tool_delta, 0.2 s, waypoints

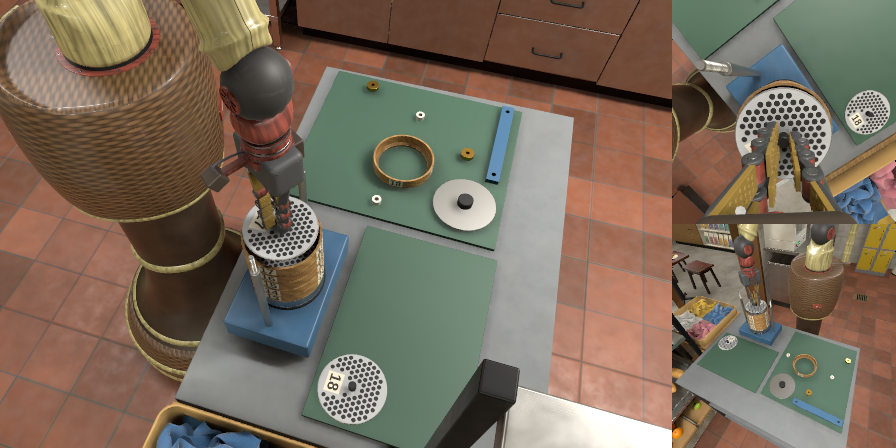R -89 707 465, 0 100 0, 63 0 -78, 11. Base. Camera 959, 0 84 54, 100 0 0

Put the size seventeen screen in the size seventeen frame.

R500501516500500500489 B500500500
